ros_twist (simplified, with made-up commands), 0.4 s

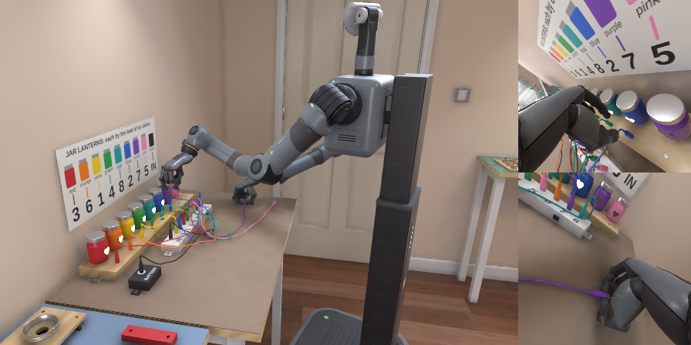R 494 38 -2, 0 0 -100, 99 17 0, 0, tips 18 33 107, 25 56 108, 6 44 71, -13 40 62. L 648 304 133, 2 11 -99, -27 -96 -11, 9, tips 24 -26 124, 25 -67 125, 6 -35 75, -12 -33 68. Base. Camera -283 1255 617, 48 -82 -31, -86 -50 1

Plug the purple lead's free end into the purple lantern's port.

right_twist: {linear: {x: 0.000, y: -0.001, z: 0.062}, angular: {x: 0.00, y: 0.00, z: 0.00}}
right_gripper: {position: 0.001}
right_thumb: {thumb_x: 0.000, thumb_y: 0.009, thumb_z: -0.003}
right_index: {index_x: 0.000, index_y: -0.010, index_z: -0.004}
right_middle: {middle_x: 0.000, middle_y: 0.000, middle_z: -0.007}
right_ring: {ring_x: 0.000, ring_y: 0.001, ring_z: -0.008}
left_twist: {linear: {x: -0.039, y: -0.047, z: 0.020}, angular: {x: -0.19, y: -0.14, z: -0.35}}
left_gripper: {position: 0.009}
left_thumb: {thumb_x: 0.000, thumb_y: 0.000, thumb_z: 0.000}
left_index: {index_x: 0.000, index_y: 0.000, index_z: 0.000}
left_middle: {middle_x: 0.000, middle_y: 0.000, middle_z: 0.000}
left_ring: {ring_x: 0.000, ring_y: 0.000, ring_z: 0.000}
cmd_vel: {linear: {x: 0.000, y: 0.000}, angular: {z: 0.000}}
